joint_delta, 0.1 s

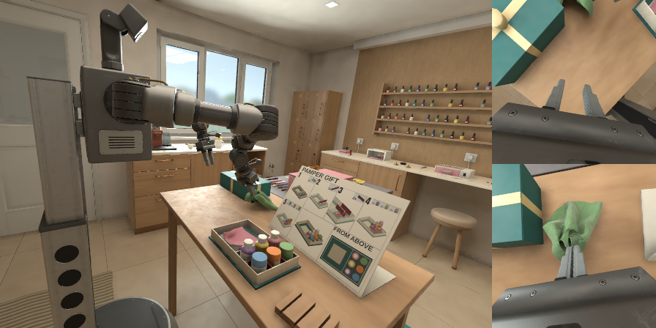R joints 87 23 -111 100 -56 -35 156, 602 -148 96, 51 5 -86, 10 -100 0, 2. L joints 99 27 -106 117 -58 -7 117, 491 95 194, 16 -30 -94, -88 -48 0, 35. Torso joints 806. Base. Camera -50 -936 466, 59 78 -22, 80 -59 8

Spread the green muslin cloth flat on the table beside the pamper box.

R534538511565505530426498 B500500500
